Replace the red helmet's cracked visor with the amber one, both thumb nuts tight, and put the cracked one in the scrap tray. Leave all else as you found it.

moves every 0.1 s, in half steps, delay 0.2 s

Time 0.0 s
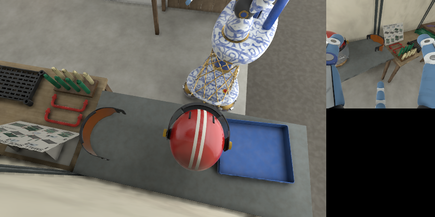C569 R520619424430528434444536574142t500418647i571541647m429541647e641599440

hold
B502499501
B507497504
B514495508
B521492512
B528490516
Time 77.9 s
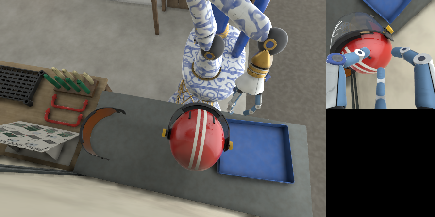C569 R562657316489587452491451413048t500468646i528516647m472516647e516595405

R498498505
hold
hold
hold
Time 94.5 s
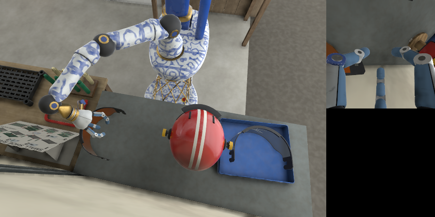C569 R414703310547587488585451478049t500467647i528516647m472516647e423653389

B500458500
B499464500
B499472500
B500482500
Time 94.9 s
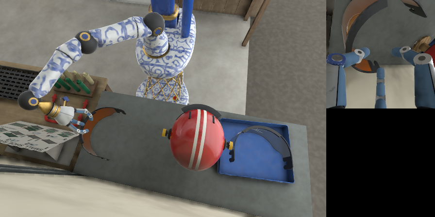C569 R395703314547587488585451478049t500467647i528516647m472516647e405653392

B500491500
hold
hold
hold
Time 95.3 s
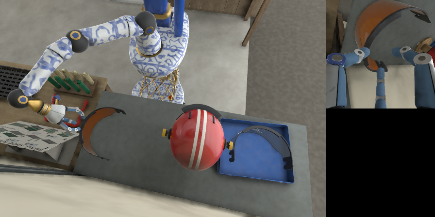C569 R388703316547587488585451478049t500467647i528516647m472516647e400653394

hold
hold
R502522504500502500500
R501544506500504500500e489502519
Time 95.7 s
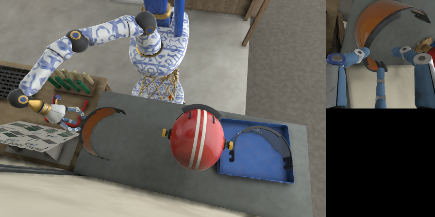C569 R388704316547587488585451478049t500467647i528516647m472516647e400653394

R499550507
R499540503
R500534500
R500526500
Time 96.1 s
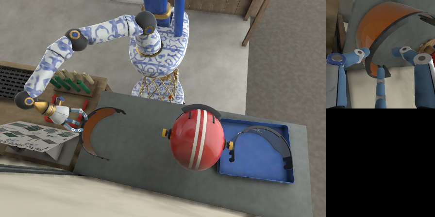C569 R389712317547587487584451477049t500467647i528516647m472516647e398655396

R501522502
R500520500e501502502
R500512500e501498497
hold
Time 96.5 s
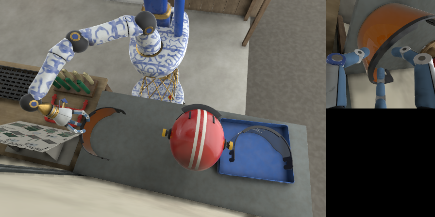C569 R389718317547587487584451477049t500467647i528516647m472516647e398657396

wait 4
R500500500
R500502500
hold
hold
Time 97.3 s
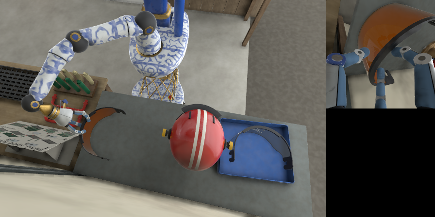C569 R389718317547587487584452477049t500467647i528516647m472516647e398656396

hold
Rt500512502
Rt500520497
Rt500522494
Rt500525490
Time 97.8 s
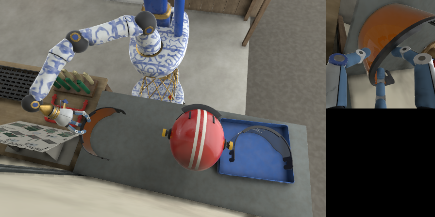C569 R389718317547587487584452477041t500480647i528517647m472517647e398656396

Rt500523490
Rt500522490
Rt500522488i499494499
Rt500522488i498492499m501492499
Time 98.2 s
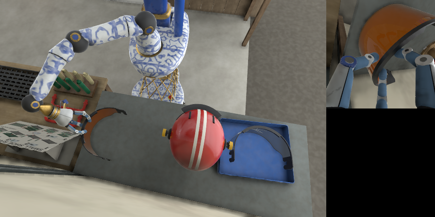C569 R389719317547588487584452477040t500490644i528523647m472523647e398656396

Rt500521488
Ri497489499m502489499
hold
hold
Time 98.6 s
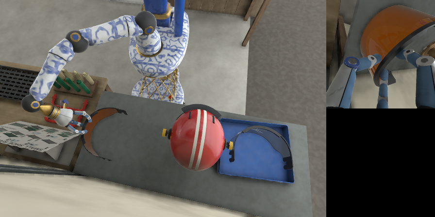C569 R389719317547588487584452477040t500493644i528526647m472526647e398656396

R501476502
R501452502
R504428503500502500500
R509412505499504498500
R523404515498510496500
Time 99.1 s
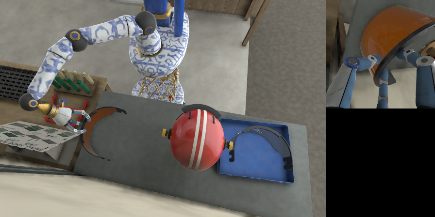C569 R389712317546588487584452477040t500493644i528526647m472526647e398652397

R541402525498518496500
R553406532497524495500e500420578
R561410535498526492500
R561412535498526492500
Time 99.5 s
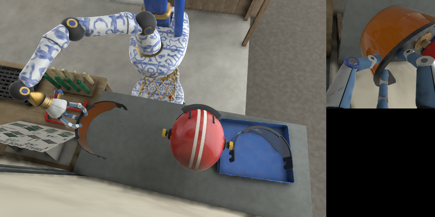C569 R395692320546587481581451469039t500493644i528526647m472526647e398638409

R564412536496528493500
R564414536496528493500
R567416536496528493500
R573422536496530493500
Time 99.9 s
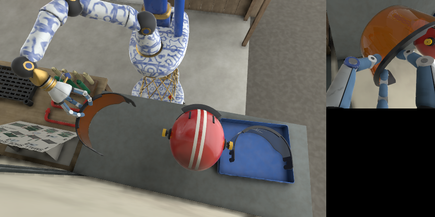C569 R408674327544584470572447455039t500493644i528527647m472526647e403622426

R580428537496534493500
R587436538496536493500
R592446538497536495500
R599456539497538495500
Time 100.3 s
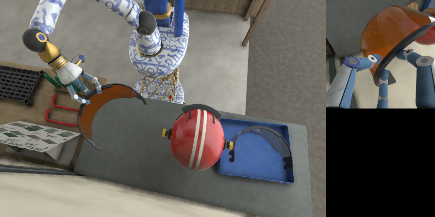C569 R425656335538582456555442440039t500493644i528527647m472526647e417607442

R602466537496538495500
R604472531498536496500
R606476526498534496500
R611482517499532498500
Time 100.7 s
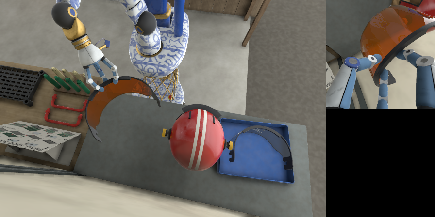C569 R444649342527580446538440430039t500493644i528527647m472526647e438597457

R612486510499530498500
R612490501501526497500
R612494497504524498500
R612496492504522498500
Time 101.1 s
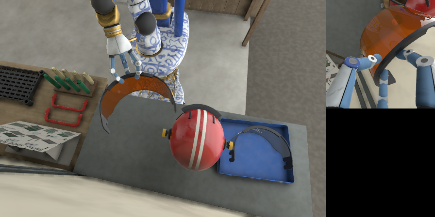C569 R469646344513580441519440422039t500493644i528527647m472526647e453593462

R613498490502520499500
R610498489502518499500
R610498489502518499500
R612498488504520498500
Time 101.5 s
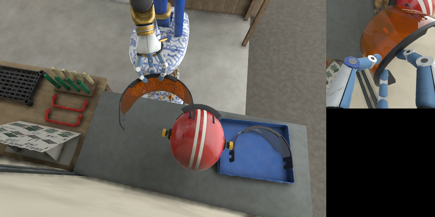C569 R493645343504582442506442419039t500493644i528527647m472526647e464589456

R612496488504520498500
R610498489502520499500
R609500487502520499500
R606514484504518498500
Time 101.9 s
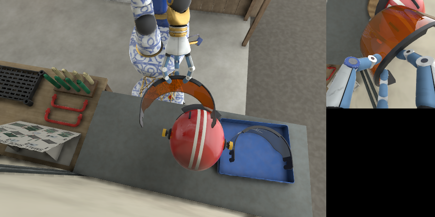C569 R516645340495583445494445417039t500493644i528527647m472526647e473587442

R598532481504516498500
R568562480502512499500
R536586478500508500500
R510590480
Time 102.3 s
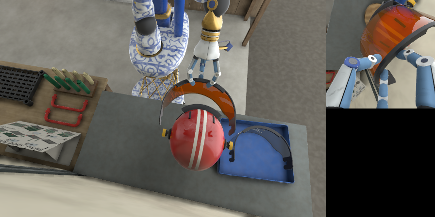C569 R535650337489585448484447417039t500494644i528527647m472526647e481588422

R499578485
R495562489
R494544492
R496524495
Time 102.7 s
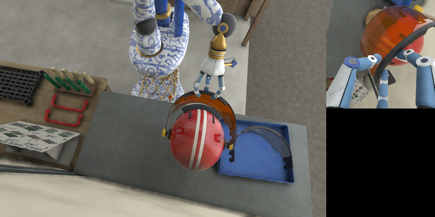C569 R538668333488585449482447417039t500494644i528527647m472526647e485590414

hold
hold
hold
R499502494
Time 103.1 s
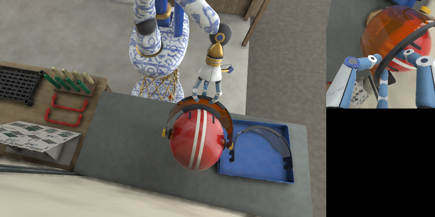C569 R537673332488585448482447417039t500494644i528527647m472526647e485591413

R501508488501500497500e507502496
R501518488503498496500
R501522493504498498500
R500526496
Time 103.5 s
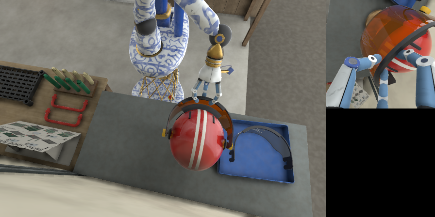C569 R537674331489585449482448417039t500494644i528527647m472526647e486591412

R501528497
R500530500
R498530501
R497528499
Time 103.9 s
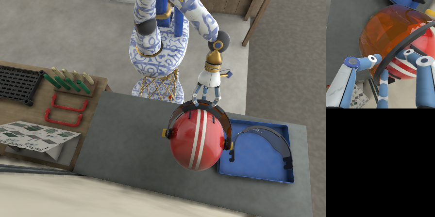C569 R537680330490586450482449416040t500494644i528527647m472526647e487592409

R499526498
R499522498
R498518496
hold
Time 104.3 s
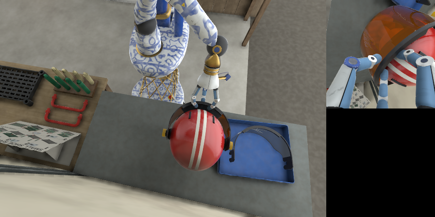C569 R538686331490586450483449416039t500493644i528527647m472526647e489593407

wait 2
R497502495t500510495i498495500m502495500
R497502490t500501500i499500500m501500500
R496500487t500499500i501500500m499500500
R495500485t500499499i502501500m498501500
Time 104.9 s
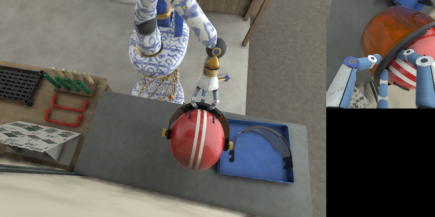C569 R537687331490586450483449416040t500493644i528527647m472526647e489593407

R495498485t500500499i503502500m497502500
R495496485t500501498i503502500m497502500
R496486487t500491499i507500500m493500500
R497476488t500483499i506499499m494496499
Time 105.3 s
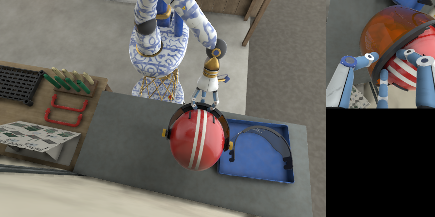C569 R537687329490586450483449416049t500484646i530528647m470527647e489593406

R497460495t500482499i507496500m497494500
R501444506t500485499i503495499m501494499
R508426530502500499500t500496501i500495500m503495500
R511416550t500503501i497496500m503496500
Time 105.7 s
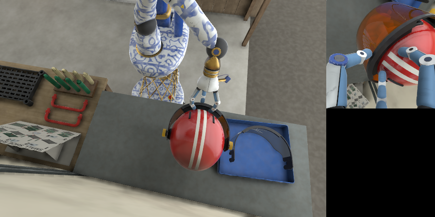C569 R537681328490586450482449416063t500467645i537525647m465523647e487592409

R514414560502502499500i496497500m504497500
R513420558503502501500i496497500m504497500
R512436548i496497500m504498500
R509454536i496497500
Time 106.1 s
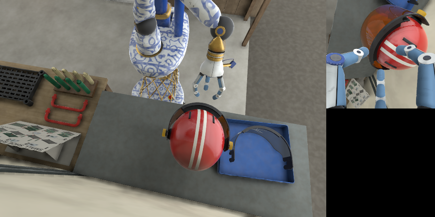C569 R539661339490587451482450415055t500467646i534520647m469518647e483589420

R504476518i496497500
R501492506502500499500i497498500
hold
hold
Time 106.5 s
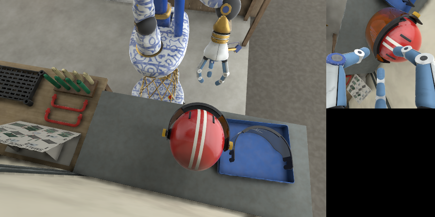C569 R540655344490587452482451415050t500468646i530517647m472517647e482588423

hold
B501504500
B503511500
B505519500
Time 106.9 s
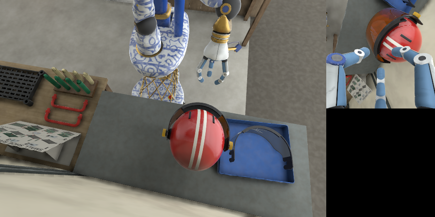C569 R540655344490587452482451415049t500468646i529516647m472517647e482588423

R504500498 B507527500
B509534500
R502500499 B511540500
B513546500
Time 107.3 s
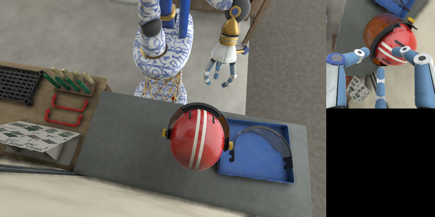C569 R550655339490587452482451415049t500468646i528516647m472517647e492588418

B514550500
B515553500
B515556500
B515558500
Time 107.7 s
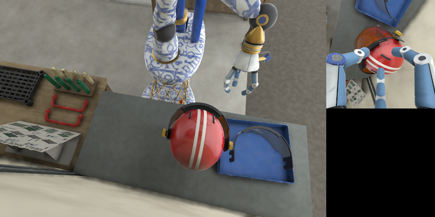C569 R572655328490587452482451415049t500468646i528516647m472517647e511588408

B515558500
B516557500
B515555500
B514552500
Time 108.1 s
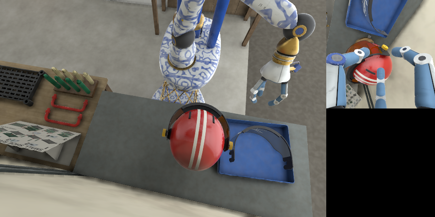C569 R595655317490587452482451415049t500468646i528516647m472517647e534588397

B513547500
B512542500
B510536500
B508529500
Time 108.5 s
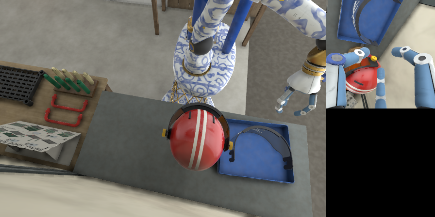C569 R611655309490587452482451415049t500468646i528516647m472517647e553588387

B506522500
B504515500
hold
hold
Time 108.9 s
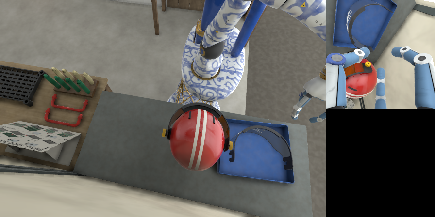C569 R620655304490587452482451415049t500468646i528516647m472517647e562588383

hold
hold
hold
R471498496501494502500i499500500m501499500
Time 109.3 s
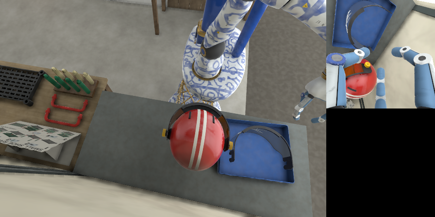C569 R620655304490587452482451415049t500468646i528516647m472517647e562588383

R438496492501488506500t500506498i492496497m508495497
R408492489503484510500t500502500i498499500m501499500
R393490485502480513500t500505499i493496498m507496498
R384490485502478513500t500498501i502501501m497501501
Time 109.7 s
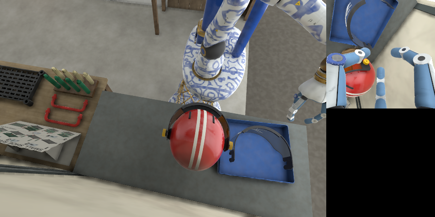C569 R609655302490587452490451413040t500471645i524514645m476514645e558587389

R381492484503476514500i502501501
R379492485504476513500t500498501m496502501
R379490484504476513500
R381490484503476514500
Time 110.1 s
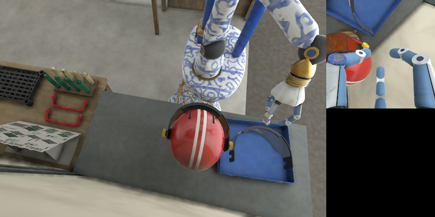C569 R584653299491587452510453412044t500470646i526515646m474515646e552587400

R381492484503478514500
R380492483503478514500
R380492483502476513500
R381494484501474511500
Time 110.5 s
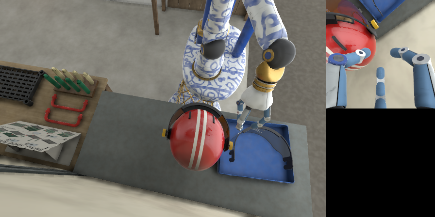C569 R559651295490587452529456415044t500470647i526515646m474515646e549587405

R379496485499472507500
R379502485496468502500
R379510485495464494500
R378516486491460486500
